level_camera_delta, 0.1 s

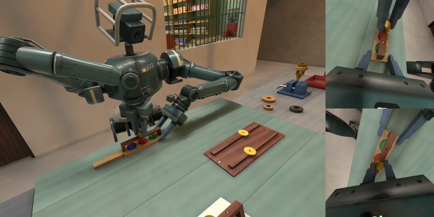R -117 354 488, 0 100 -1, 93 0 -36, 25. L -51 395 530, -67 61 -42, -53 0 85, 47. Base. Camera 415, -4 47 88, 100 10 0

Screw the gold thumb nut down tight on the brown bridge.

R501500500501558499490 L500500499500500500489 B500500500
